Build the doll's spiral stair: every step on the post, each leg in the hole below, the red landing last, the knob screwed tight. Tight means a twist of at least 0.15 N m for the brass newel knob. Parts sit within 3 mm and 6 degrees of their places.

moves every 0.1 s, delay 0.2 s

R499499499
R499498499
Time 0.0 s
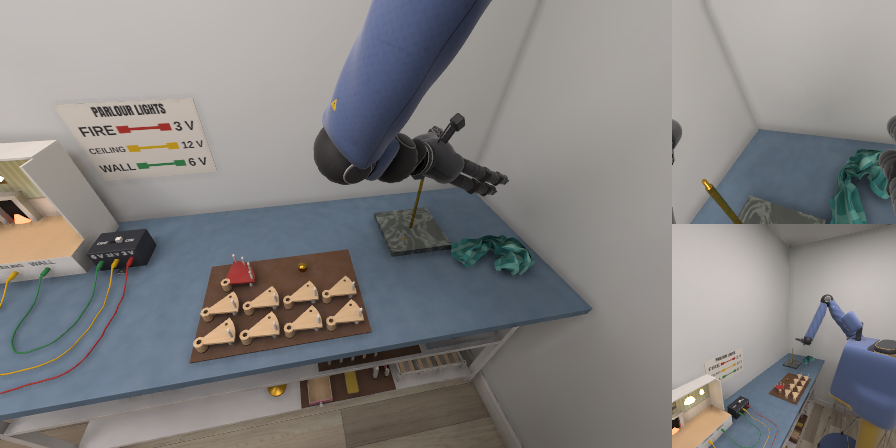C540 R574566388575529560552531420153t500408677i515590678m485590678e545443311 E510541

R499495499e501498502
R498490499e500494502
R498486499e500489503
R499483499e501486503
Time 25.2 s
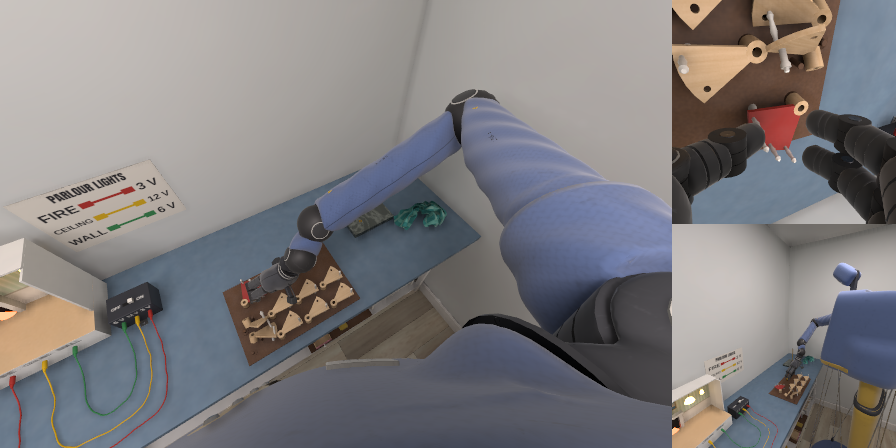C554 R447697329443582503423448464029t500475677i515525678m485526678e585590382 E486554

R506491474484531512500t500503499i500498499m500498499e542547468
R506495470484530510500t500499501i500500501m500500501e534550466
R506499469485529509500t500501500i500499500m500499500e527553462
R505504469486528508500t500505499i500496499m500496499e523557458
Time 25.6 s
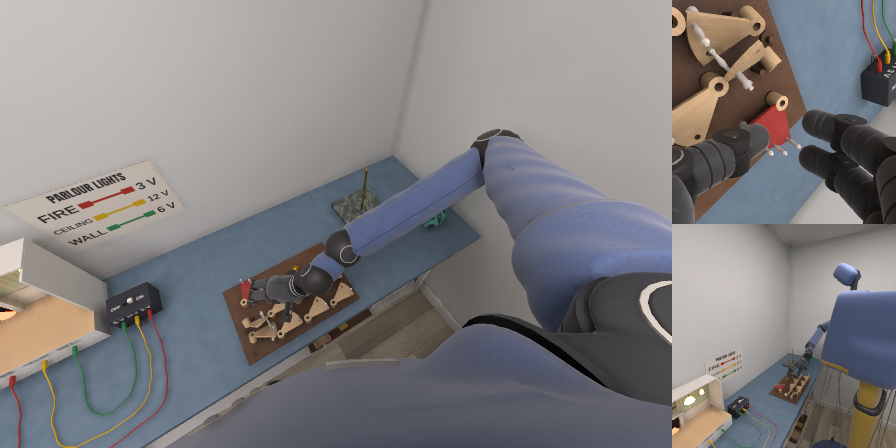C554 R449693319434574513427433510023t500478676i515523678m485523677e599608371 E486554

R505510472487526507500t500499500i500499500m500499500
R504514476488525506500
R503517481489524505500t500496501i500502501e511556450
R502521487490523505500e504549454
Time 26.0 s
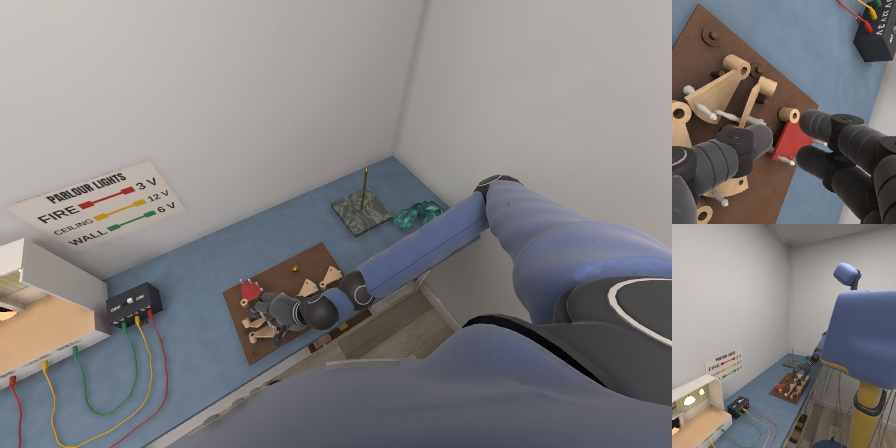C554 R451696310434572522441433544020t500479676i515521678m485521677e604624360 E486554

R500518493493517504500e502536465
R499510497497509503500e502519480
R499502499
hold
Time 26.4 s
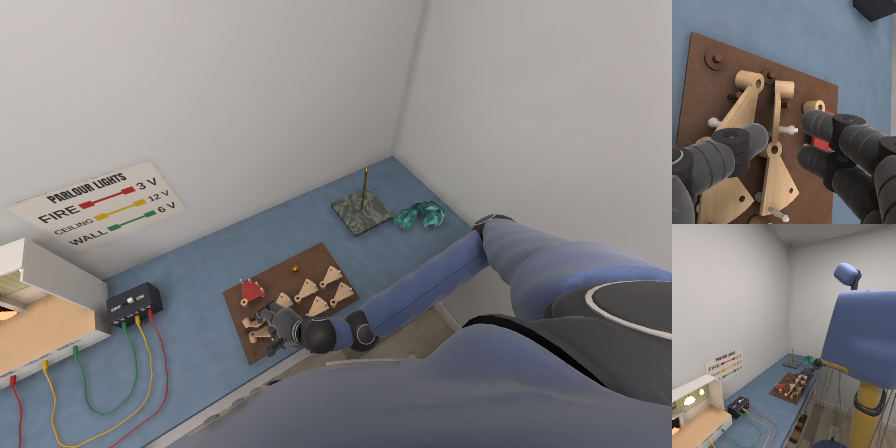C554 R452703306437572530460437567024t500476676i515522678m485522678e606644342 E486554

hold
R495506500501500500500t500502500i500498500m500499500
R492512502t500505499i500496499m500497500
R490516503502500499500t500502500i500498500m500499500
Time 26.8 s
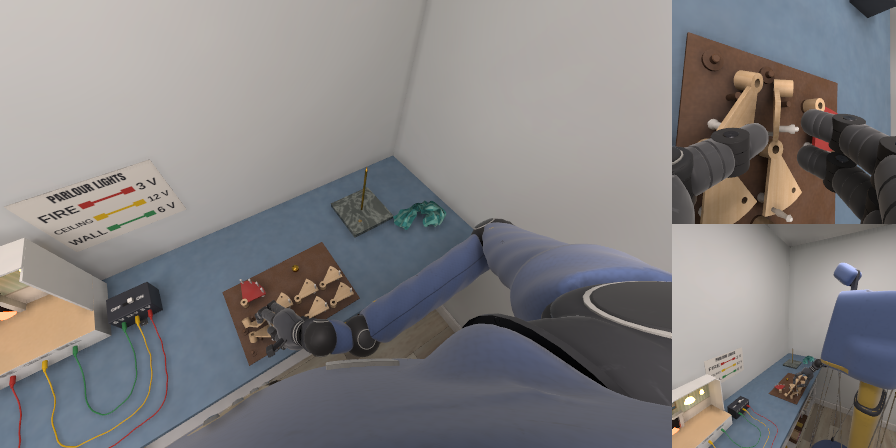C554 R452704306437571530461437567023t500476676i515522678m485522678e605646341 E486554

R490515503t500505499i500496499m500496499
R490513502t500499500i500500501m500500501e493501502
R491509503i500501500e495498504
R492508503t500498501m500501501e496499504
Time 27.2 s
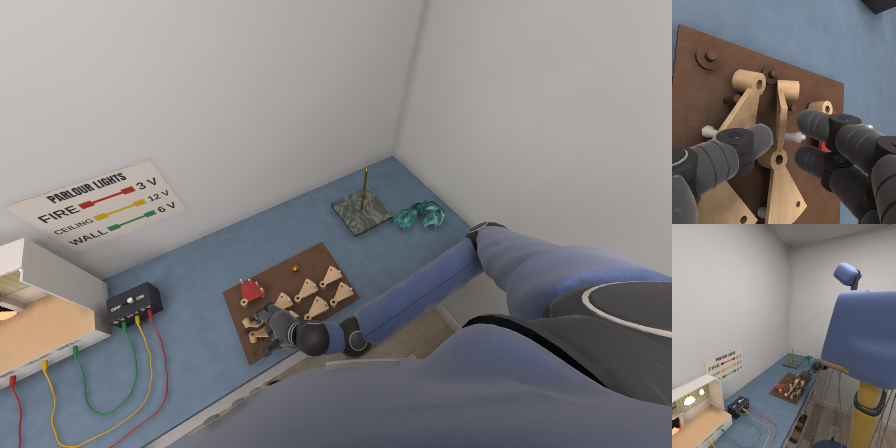C554 R448711308437571532460436566016t500481676i515519678m485519678e602648341 E486554

R492508503e496500503
R492508502e496500502
R492507502e496499502
R494504501
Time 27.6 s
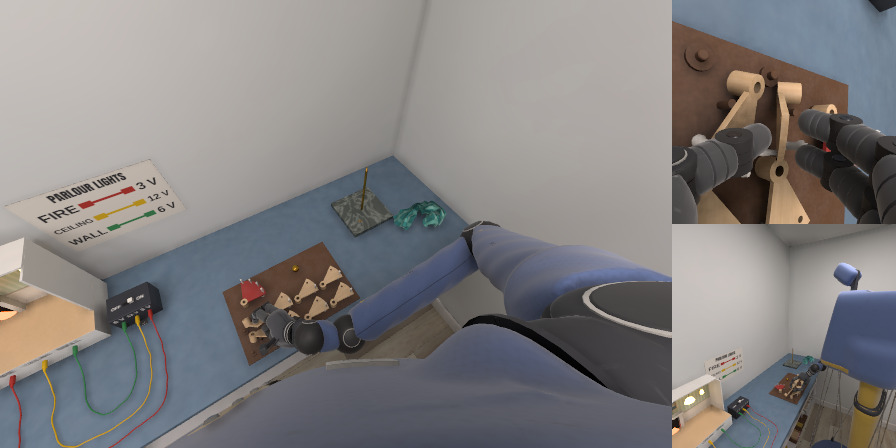C554 R445715310437571532460436566019t500479677i515520678m485520679e599648341 E486554

hold
hold
hold
hold
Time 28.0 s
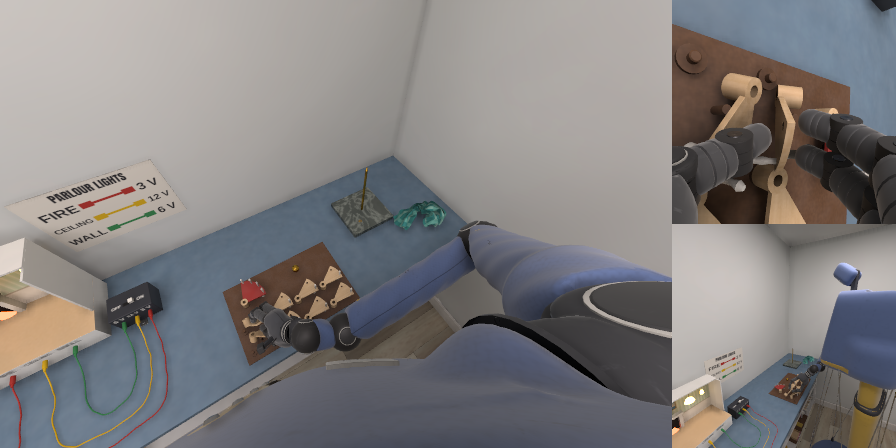C554 R444716310437571532460436566019t500479677i515520678m485520679e598648342 E486554

hold
Rt500505500i500496501m500495500
Ri500496501m500494500
Rt500505500i500495500m500494500
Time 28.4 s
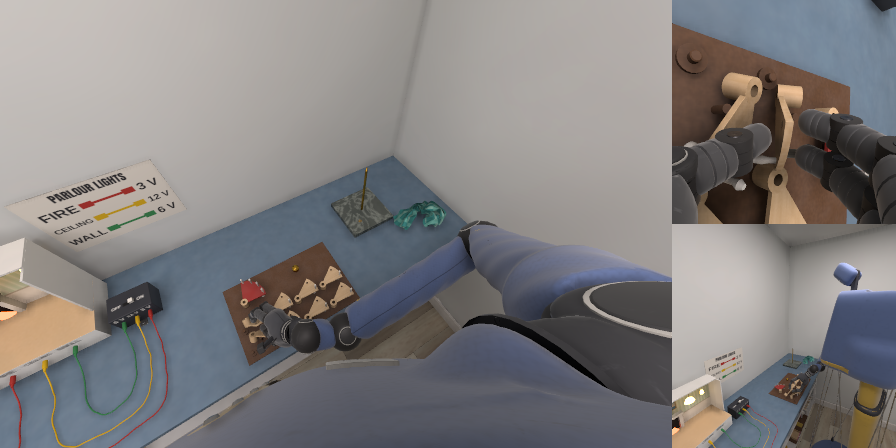C554 R444716310437571532460436566017t500480677i515520678m485519679e598648342 E486554

Rt500505500i500493500m500494500
Rt500505500m500494500
Rt500505500i500494500m500494500
Rt500502499i500498499m500498499
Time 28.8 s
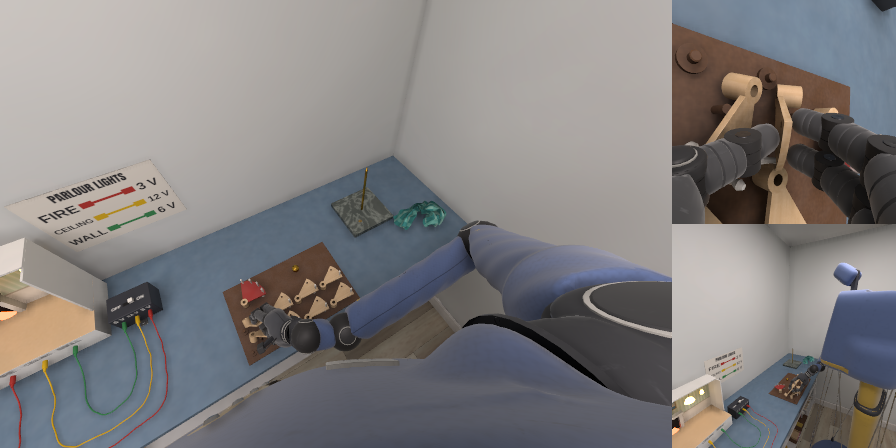C554 R444716310437571532460436566004t500486677i515513679m485512679e598648342 E486554

Rt500505497i500496497m500496497
Rt500509495i500493496m500493496
Rt500510496i500492497m500492497
Rm500492497
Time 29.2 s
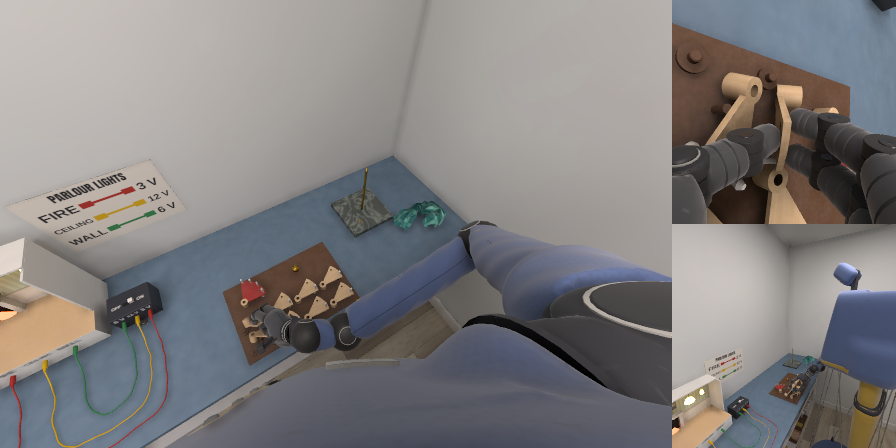C554 R444716310437571532460436566002t500487676i515512678m485511678e598648342 E486554

hold
hold
R500492498
R500485498
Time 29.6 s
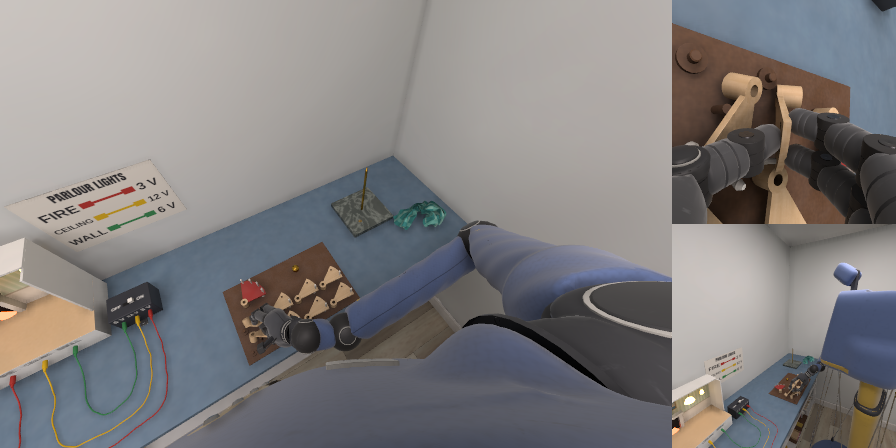C554 R444716310437571532460436566002t500487676i515511678m485511678e598648342 E486554

R499481499
R499481499e502494506
R499481499e501493506
R499482498e502494505
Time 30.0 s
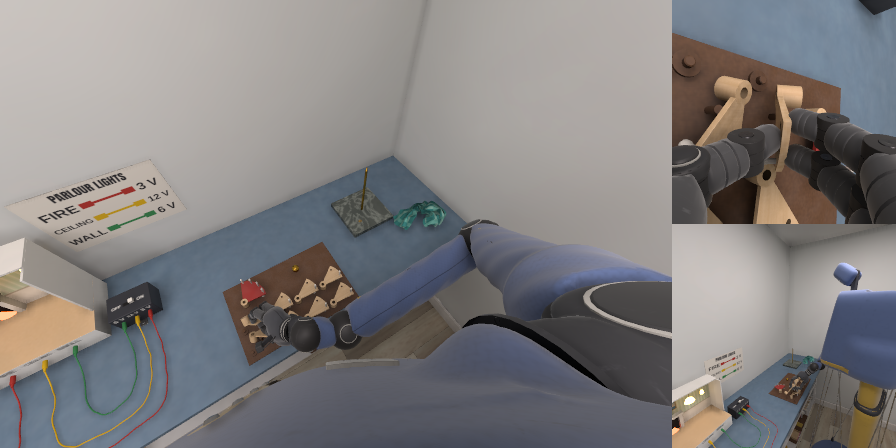C554 R444709310437571532460436566002t500487676i515511678m485511678e598647343 E486554

R499481498e502494505
R500483499e502495505
R499488499e503496503
Re503498501
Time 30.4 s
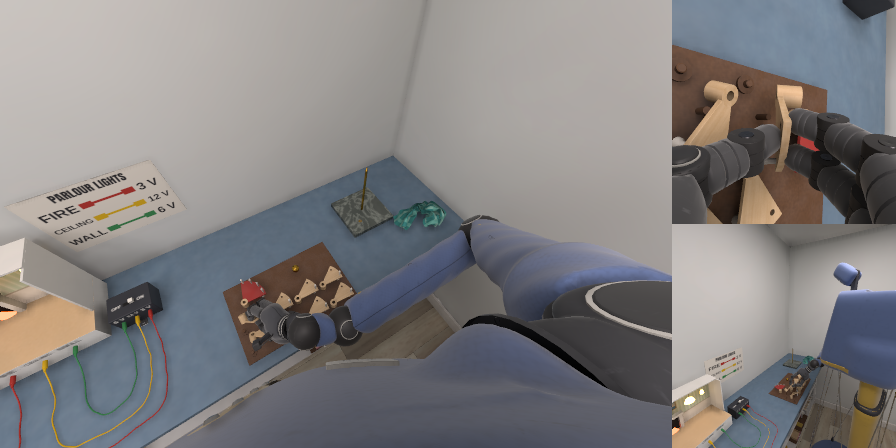C554 R444702310437571532460436566002t500487676i515511678m485511678e598645345 E486554

hold
hold
R511490503505492499500
R524481508511484497500e533462521
R535474513516477496500e544444528
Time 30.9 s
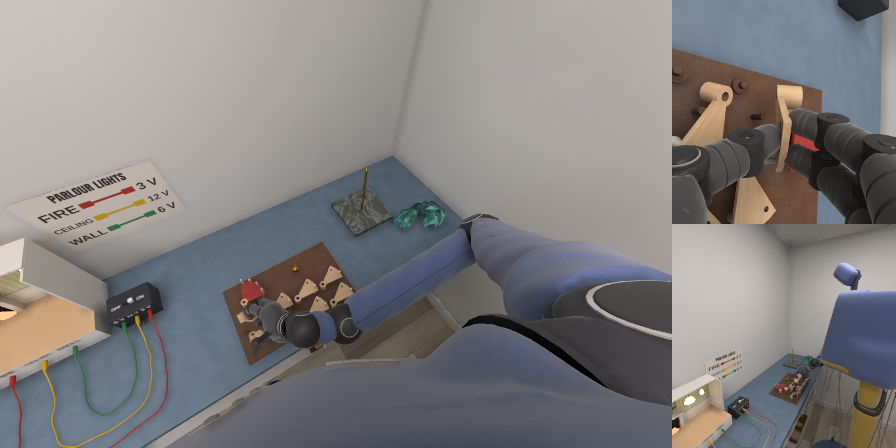C554 R444701310437571531460436565002t500487676i515511678m485511678e600643346 E486554

R539474515519472495500e550435526
R541475517521470495500e555433518
R540477518522470495500e556435510
R540480518524470496500e557440499
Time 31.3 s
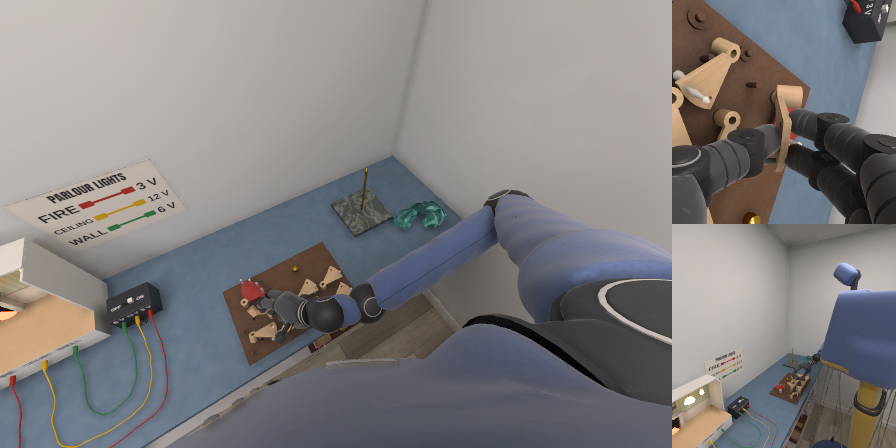C554 R458691316432568526439427530002t500487676i515511678m485511678e619621355 E486554

R540482519525471496500e556444491
R540487519526472497500e554450483
R538490520527473497500e551456478
R538493520529474497500e547461474
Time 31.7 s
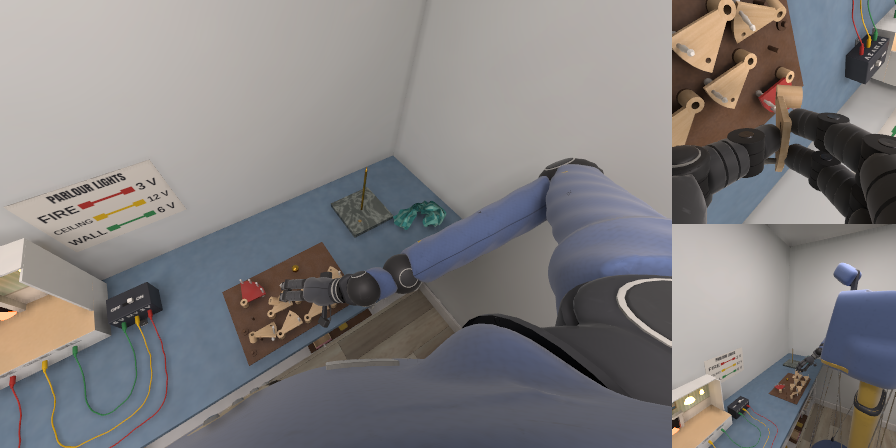C554 R474683324426565519432430478002t500487676i515511678m485511678e641599352 E486554

R537495520530476496500
R536499521530477496500
R536502521530478496500
R536505521531479496500
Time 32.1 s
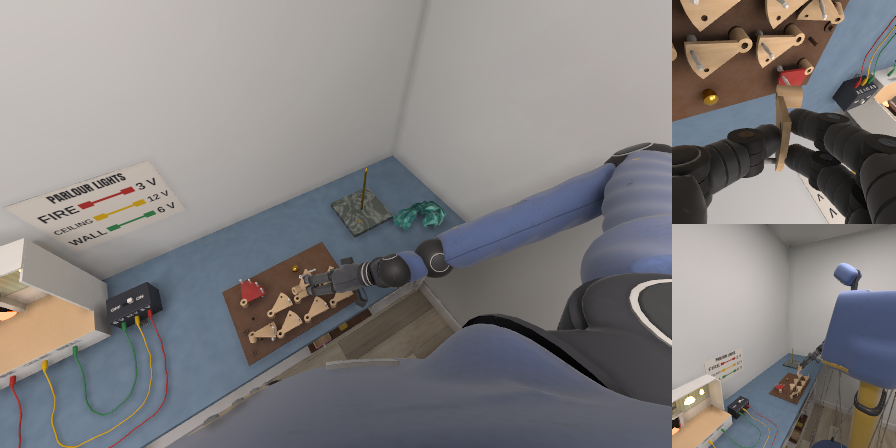C554 R490680332423561518446453430002t500487676i515511678m485511678e658586341 E486554

R535508521532480495500e527482472
R534511521533482494500e522485476
R534514522534483494500e519489477
R534517521534484493500e516493478
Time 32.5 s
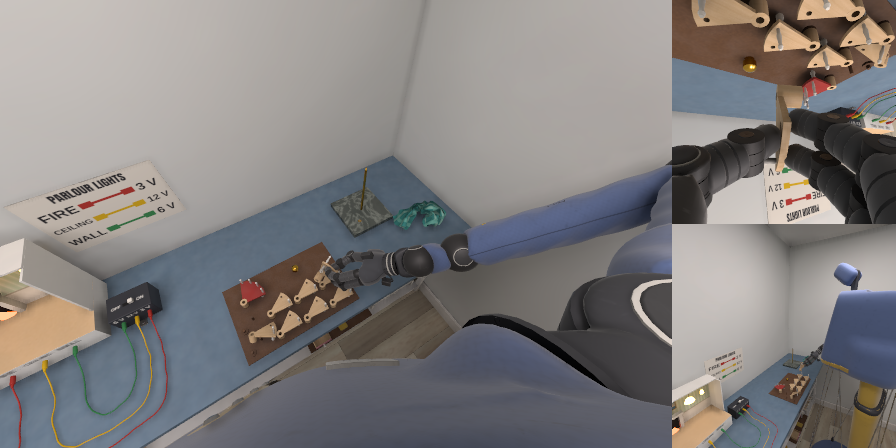C554 R505683342421558521470494405002t500487676i515511678m485511678e668579330 E486554

R533519521534486491500e512497482
R532521522535487490500
R531524522535488489500
R531527522535490488500
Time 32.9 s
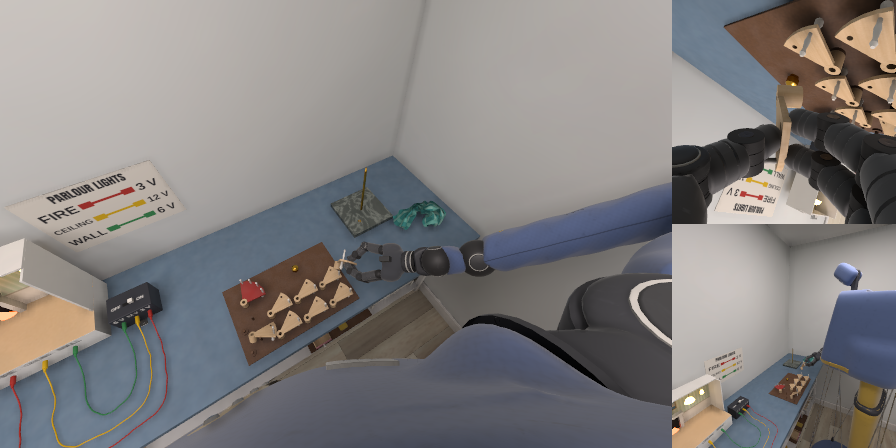C554 R519691352422555530494542409002t500487676i515511678m485511678e673578323 E486554

R530528521534492486500
R528529520532493486500e495515502
R525527519529494486500
R520524516525496487500e495521498
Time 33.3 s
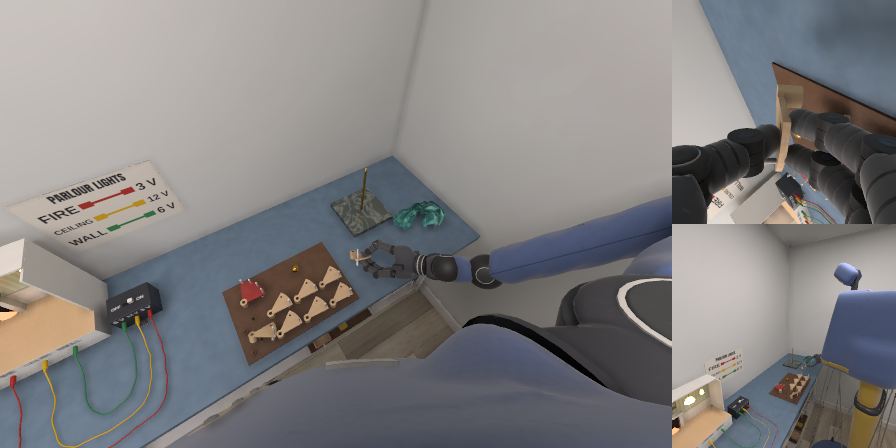C554 R532702361426551544518578440002t500487676i515511678m485511678e673582322 E486554

R516520512520498489500e497521494
R509512506511500493500
hold
R498499500501501500500
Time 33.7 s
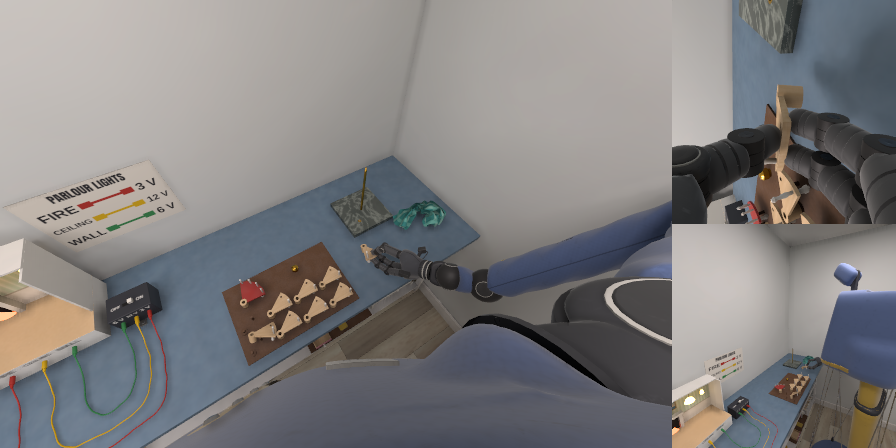C554 R541712368431547555536588469002t500487676i515511678m485511678e671589321 E486554

hold
hold
R499506499
R499512499500500499500
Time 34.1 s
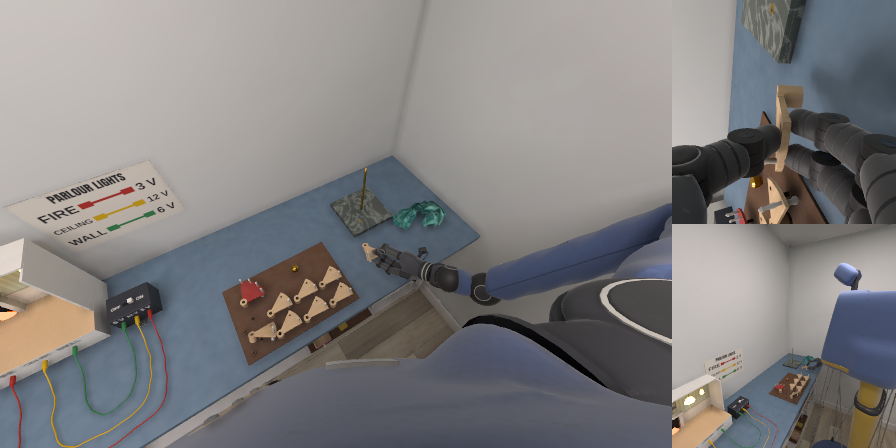C554 R541712369432547556536589470002t500487676i515511678m485511678e671590321 E486554

R499514499
R499510499
R499507499
R500504499500500500500
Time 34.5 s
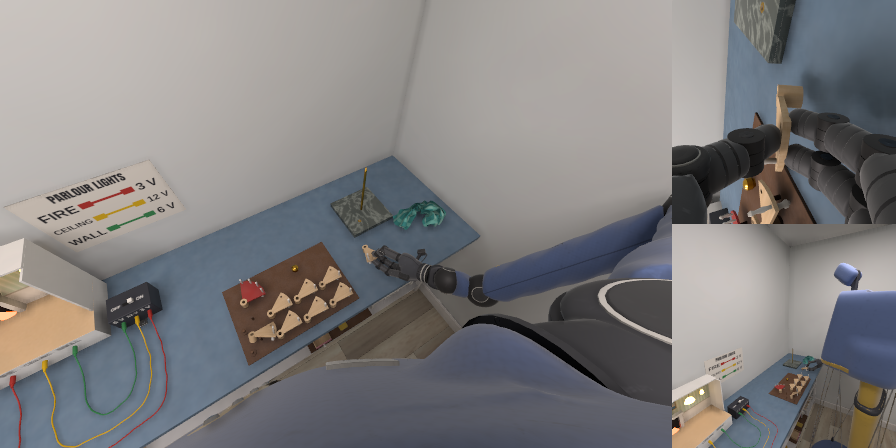C554 R541717369432547556537588470002t500487676i515511678m485511678e669593322 E486554

hold
hold
hold
Rt500505498i500497499m500496499
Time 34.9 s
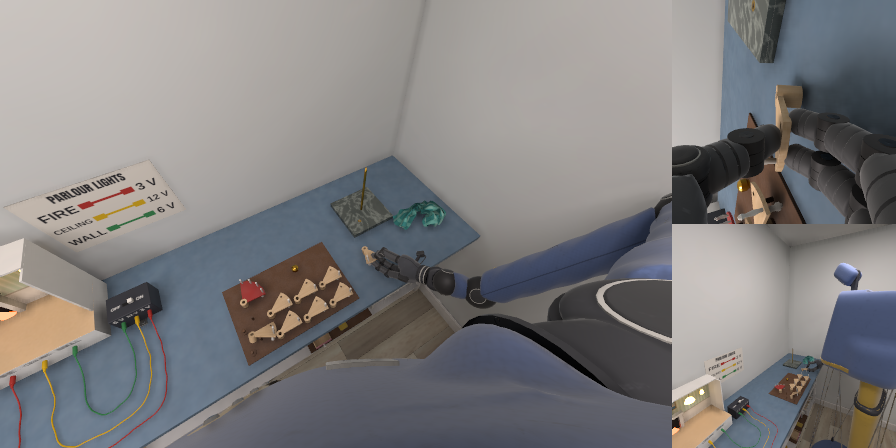C554 R541719369432547556536588470002t500487676i515511678m485511678e668594323 E486554

R499498500t500501500i500499500m500499500
Rt500498500i500501500m500501500
R499498499t500497500i500503500m500503500
Rt500496499i500504499m500504499
Rt500493500i500508500m500508500
Rt500489500i500511500m500512500
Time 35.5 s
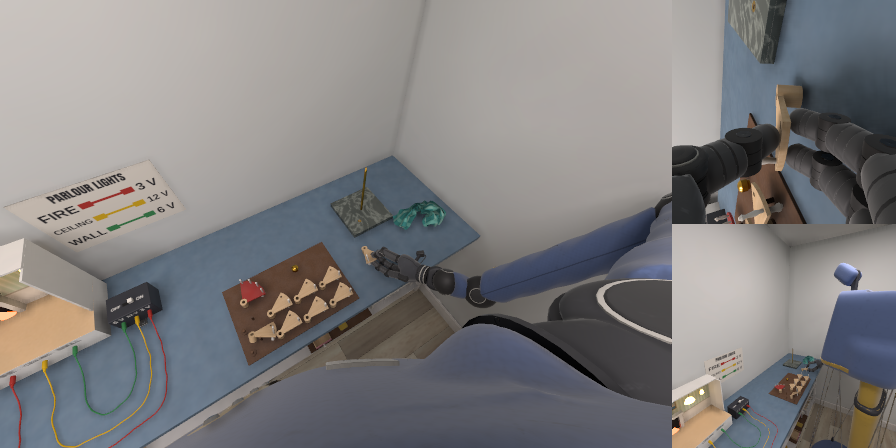C554 R541719369432547556536588470007t500484677i515514678m485513679e668594323 E486554

hold
hold
hold
Ri500501500
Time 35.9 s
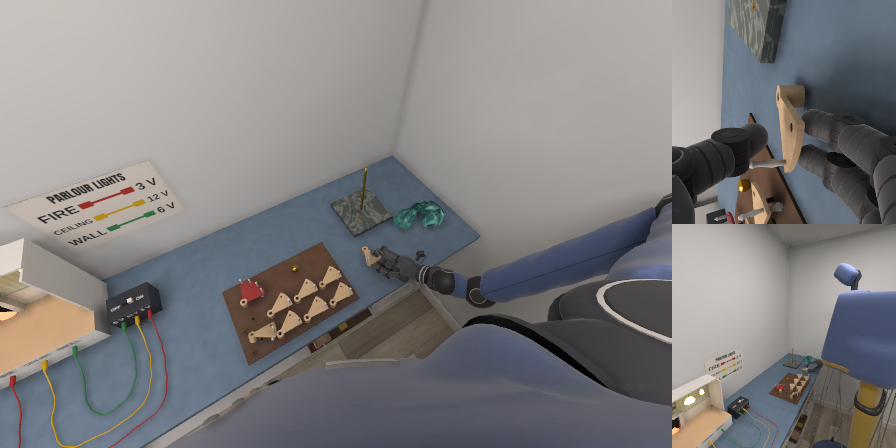C554 R541719369432547556537588470028t500474677i515524678m485524678e668594323 E486554

hold
R499499499499500498500
R500500499496500496500
R500501499494500493500
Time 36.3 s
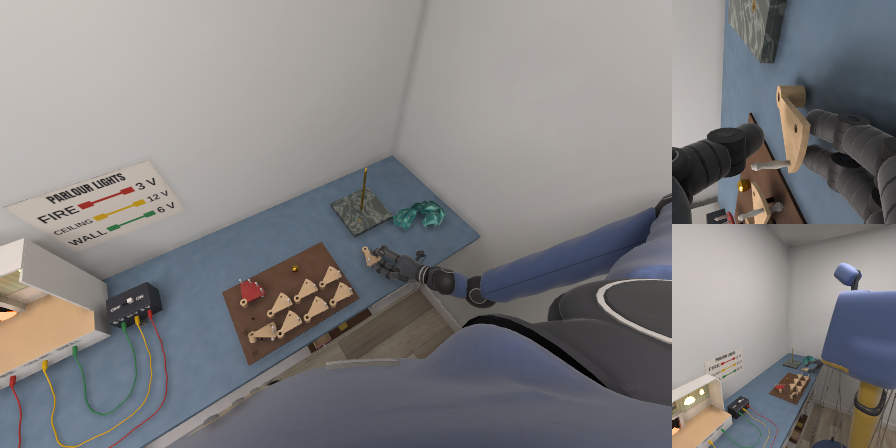C554 R541719369432547556537588470030t500473677i515525678m485526678e668594323 E486554

R500502499493499491500
R498503498493499490500
R498503500492500490500
R498503500492500491500
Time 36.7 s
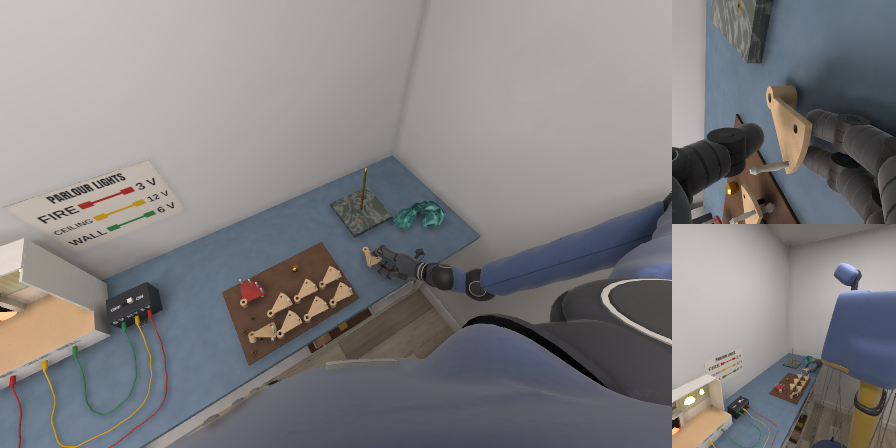C554 R542720369437558551545581463031t500473677i515525678m485526678e669589324 E486554

R497502501493500491500
R497502501494500492500
R497502501495500494500
R500500499497499496500
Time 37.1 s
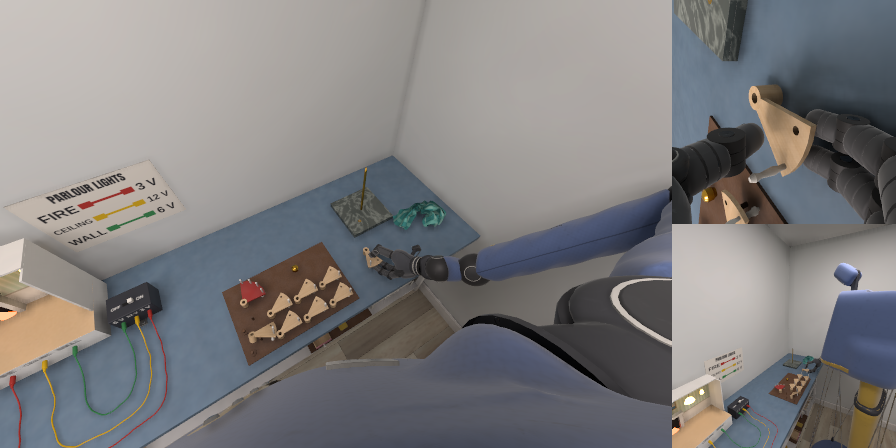C554 R541722369445570545554571455031t500473677i515525678m485526678e668586327 E486554

R503499496
R507498493
R509498491e505494495
R511498489
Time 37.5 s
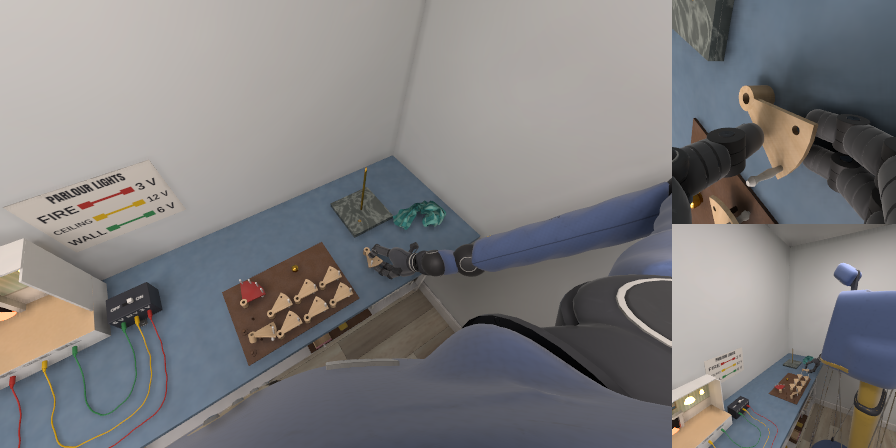C554 R542723368448574542558567453031t500473677i515525678m485526678e669585327 E486554

R512498489
R515497486
R517494485
R518488484
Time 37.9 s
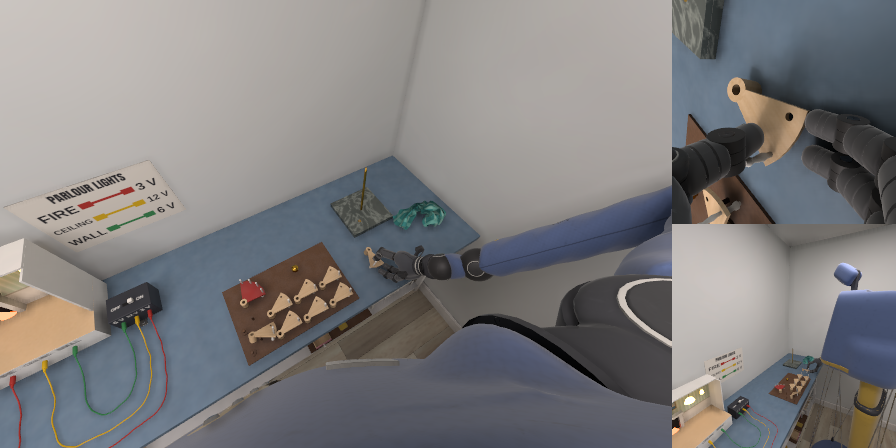C554 R547723364448575542558567453031t500473677i515525678m485526678e672582323 E486554

R517481484
R513481488
R506489494
hold
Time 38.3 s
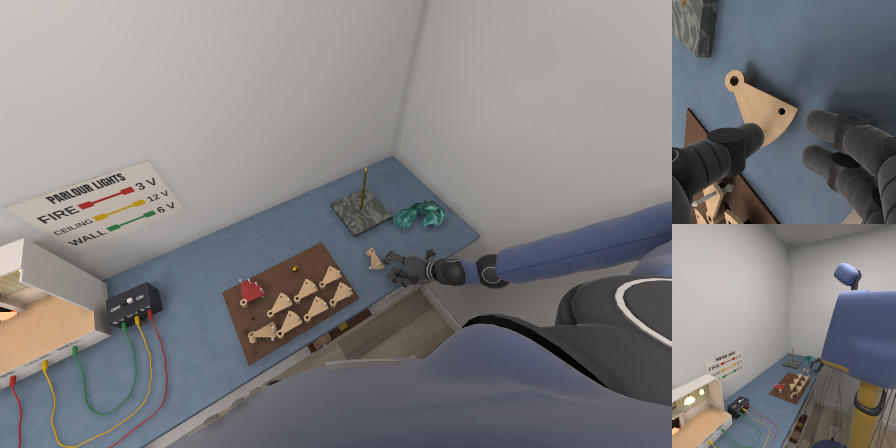C554 R554717358448575542558567453031t500473677i515525678m485526678e678576315 E486554

hold
hold
hold
R500496497496507503500t500492500i500508500m500508500
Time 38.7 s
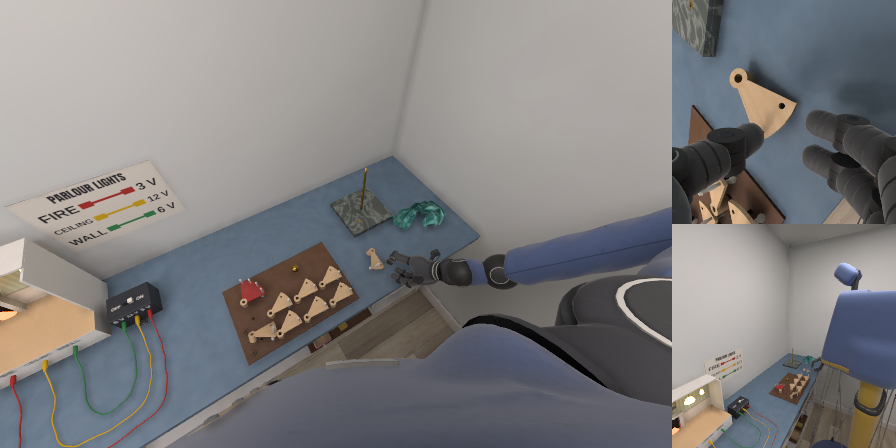C554 R555716358448574542558567453031t500473677i515525678m485526678e678576315 E486554

R501493496491514506500t500484500i500517500m500516500
R501492496488518508500t500477500i500523500m500523500
R500491496487521508500t500475500i500526500m500526500
R500491496485525509500
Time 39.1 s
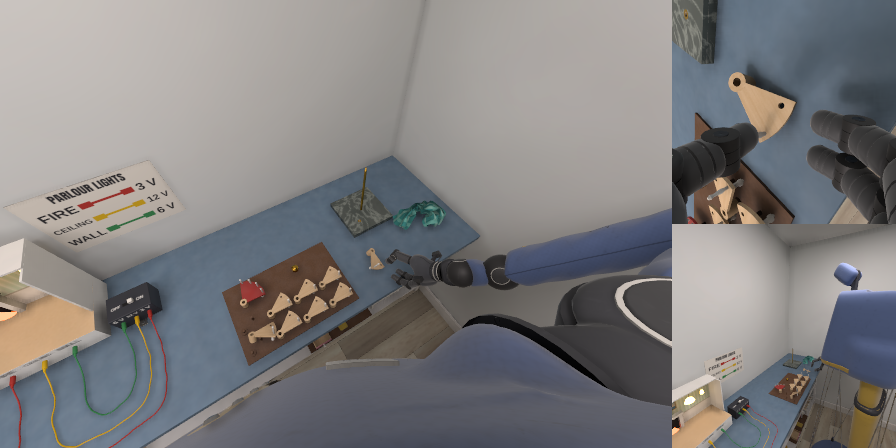C554 R556715357449575543547565441053t500462677i515537679m485536679e679575313 E486554

R500490497484528510500m500510499e502495498
R500489497483529511500e501494499
R500490498483530511500
R500491498483531511500
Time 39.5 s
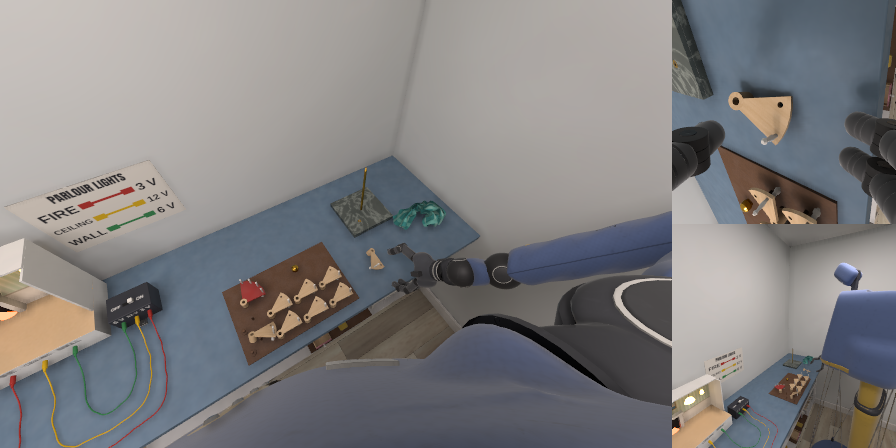C554 R556711356454578544512554417095t500441677i515558679m485558678e680573312 E486554

R499491499484532512500
R499492500484532512500
R498493500484532512500
R498494501485531512500
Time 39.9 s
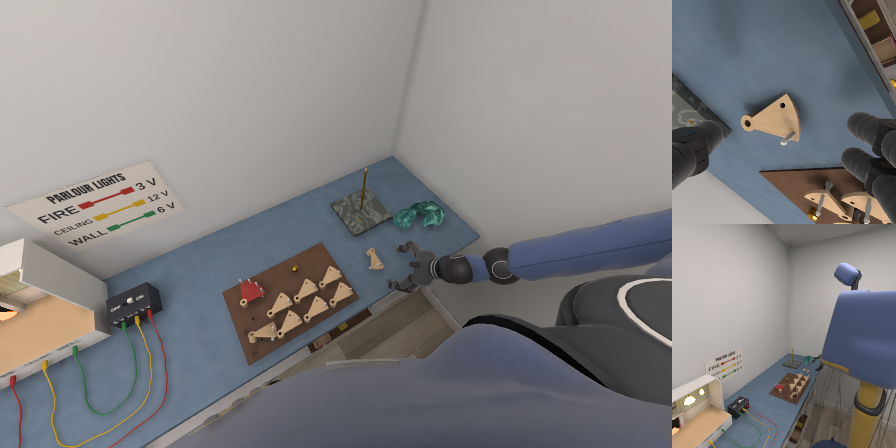C554 R557708356461581544464531412096t500441677i515558678m485558678e680572312 E486554

R497495501485531512500e499496505
R497495503485532513500e498495507
R496495504485532513500
R497497504484532513500
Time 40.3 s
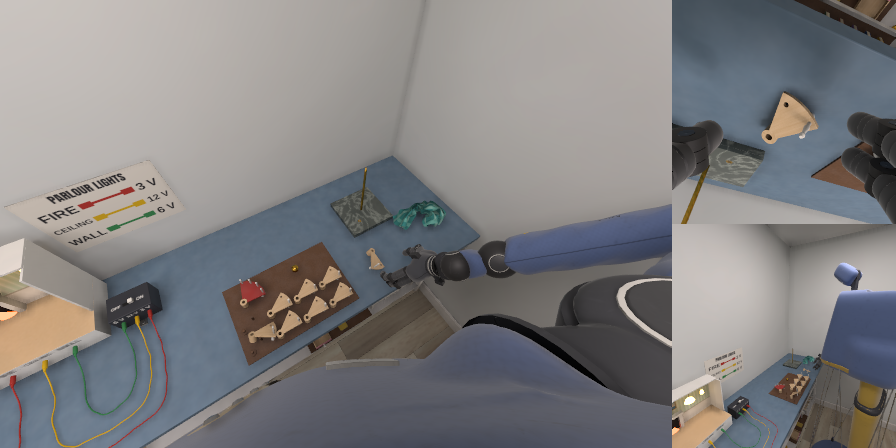C554 R556706357465583543425503434096t500441677i515558678m485558678e679572314 E486554

R496498504484532513500
R496498505484531513500
R495499506484531512500
R495500507484531512500
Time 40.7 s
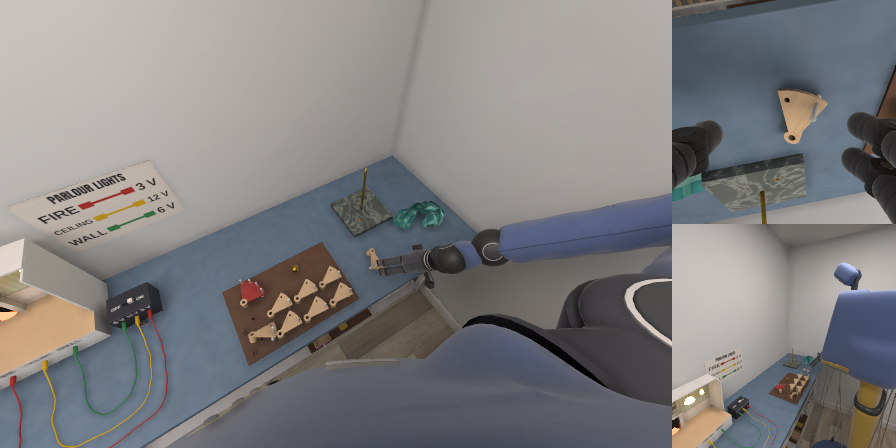C554 R555706358468586540407479471096t500441677i515558678m485558678e678572316 E486554

R495501508484531512500
R495501509483531512500e493498512
R493502509481531512500
R493503511480530512500
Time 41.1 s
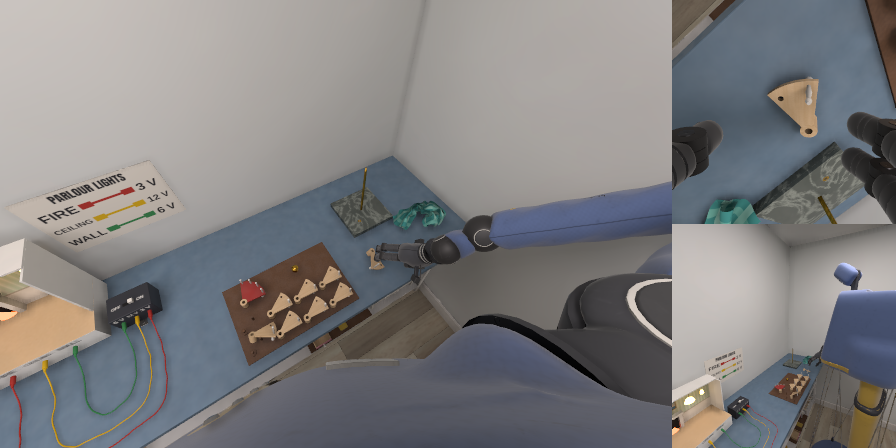C554 R554706361469588535410461520096t500441677i515558678m485558678e676573320 E486554

R494504510479529511500
R494503512478528511500
R493504512477527510500
R494505512476524508500
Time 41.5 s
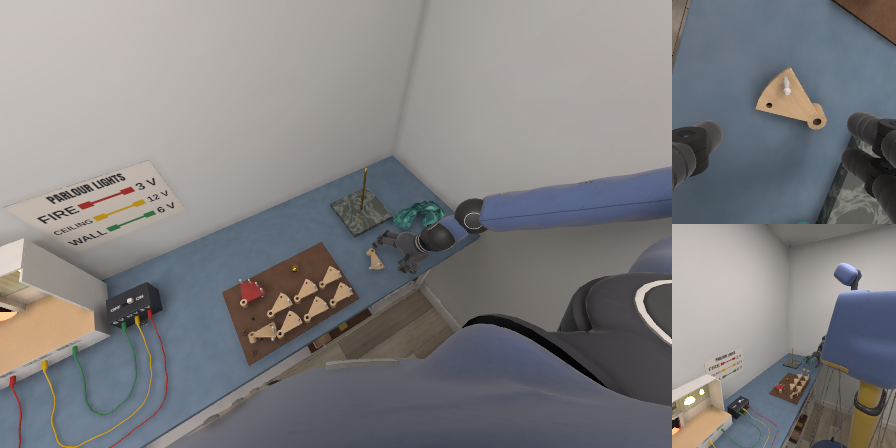C554 R551708366465591522441460570096t500441677i515558678m485558678e672573326 E486554

R493505511477521507500e489501516
R495504510480517506500
R496503508483512504500
R497501503490507502500
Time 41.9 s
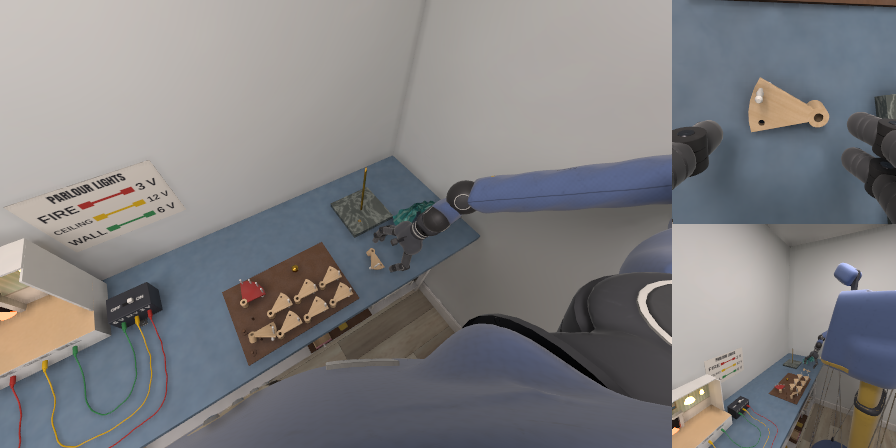C554 R548711371459591505473482595096t500440677i515558678m485558678e668574332 E486554

R498499500496502501500
hold
hold
R496506500501500500500t500503500i500497500m500497500
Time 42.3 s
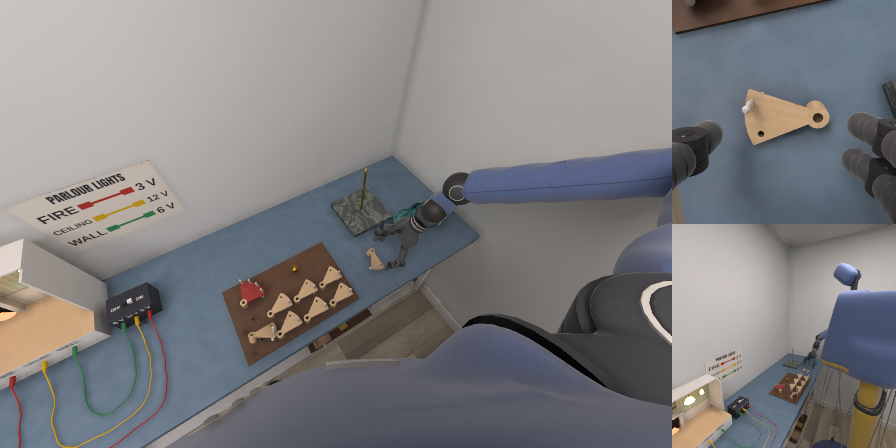C554 R548712372456590497482494598096t500440677i515558678m485558678e666575333 E486554

R493513500t500504500i500499500
R491516499t500502500i500498500m500497500
R491515498501500501500t500502500m500498500
R493513498t500505500i500495500m500495500
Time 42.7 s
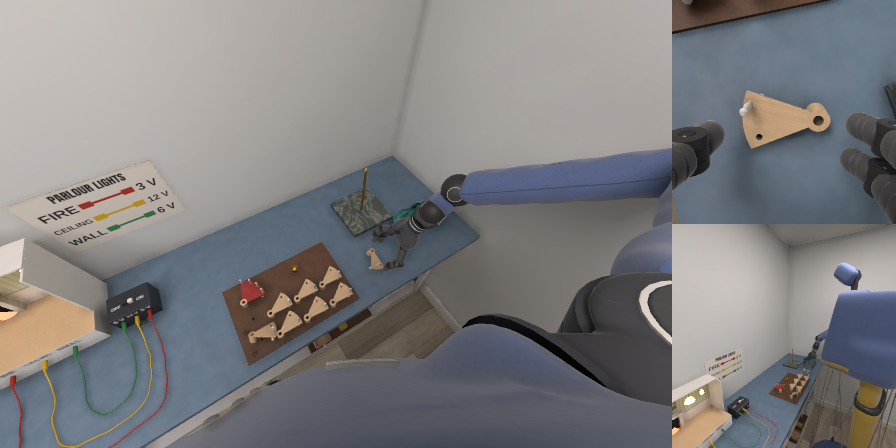C554 R546715373456590497482494598092t500443677i515557678m485557678e665577335 E486554

R494510498t500499500i500499500m500498500
R494508498t500498500i500499500m500501500
R493509498
R494510499500500500500e493506506
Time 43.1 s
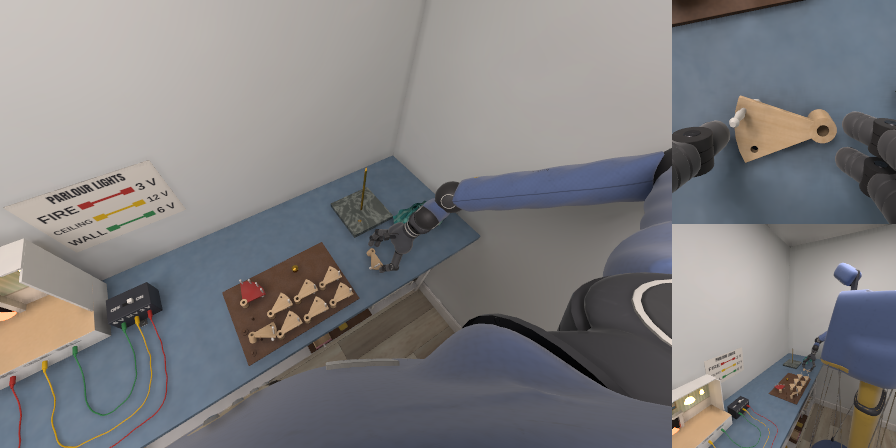C554 R543721372455589498482493598087t500445677i515555678m485553678e662581337 E486554

R495509499e493505506
R496505499
hold
hold
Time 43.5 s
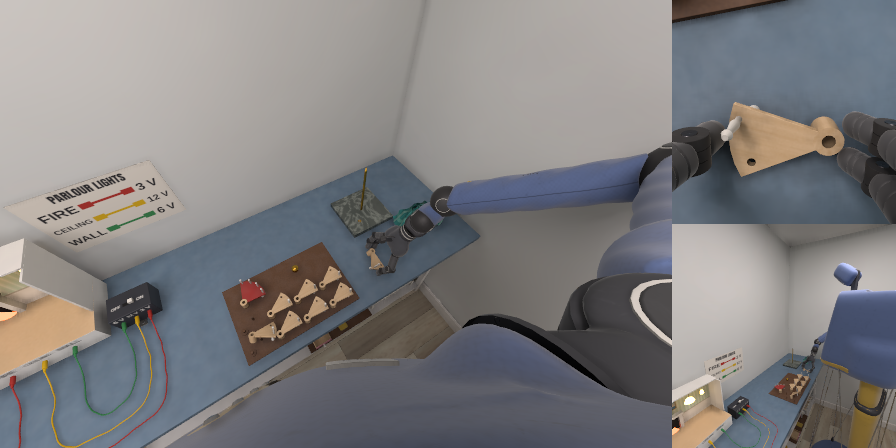C554 R541725372455589498481493598089t500443677i515555678m485555678e659584339 E486554

hold
hold
Rt500504500i500496500m500496500
Rt500505500m500495500
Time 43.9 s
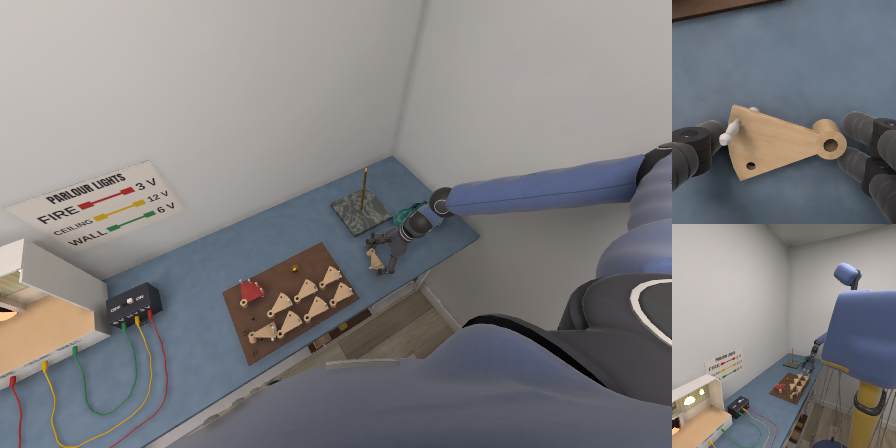C554 R541726372455589498482493598089t500443677i515555678m485555678e659584339 E486554

Ri500495500m500495500
Rt500505500i500495500m500495500
Rt500499500i500495500m500499500
Rt500502500i500499500m500498500
Rt500506499i500498499m500495500
